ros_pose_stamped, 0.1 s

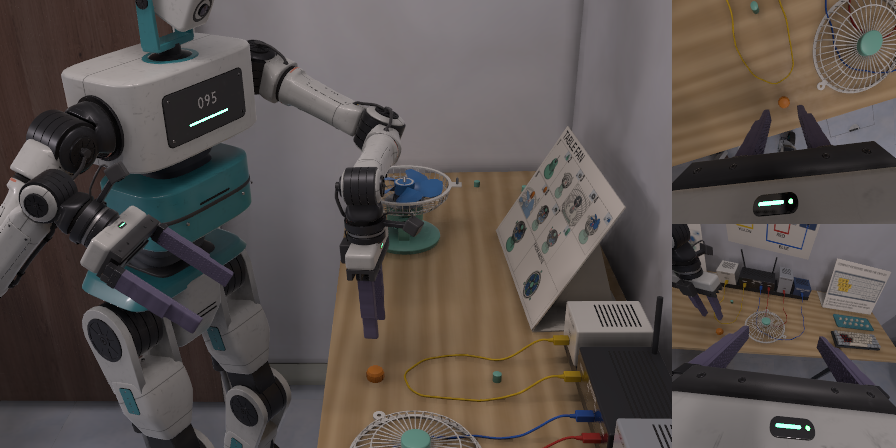R 432 -326 325, 77 31 -55, 42 -90 9, 128. L 497 -5 121, 6 0 -100, 36 -93 2, 50. Base. Camera 1150 -987 917, -53 72 -45, 82 57 -5
right_pose: {position: {x: 0.4320, y: -0.3260, z: 0.3249}, orientation: {x: -0.856, y: -0.210, z: -0.468, w: 0.065}}
right_gripper: {position: 0.1280}
left_pose: {position: {x: 0.4966, y: -0.0055, z: 0.1208}, orientation: {x: 0.983, y: 0.184, z: 0.030, w: 0.005}}
left_gripper: {position: 0.0498}
base: {forward: 0.0000, left: 0.0000, turn_left: 0.000}

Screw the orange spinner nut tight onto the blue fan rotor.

right_pose: {position: {x: 0.4317, y: -0.3256, z: 0.3250}, orientation: {x: -0.856, y: -0.210, z: -0.469, w: 0.065}}
left_pose: {position: {x: 0.4964, y: -0.0061, z: 0.0871}, orientation: {x: 0.980, y: 0.198, z: 0.004, w: 0.003}}
left_gripper: {position: 0.0528}
base: {forward: -0.0001, left: 0.0000, turn_left: 0.000}
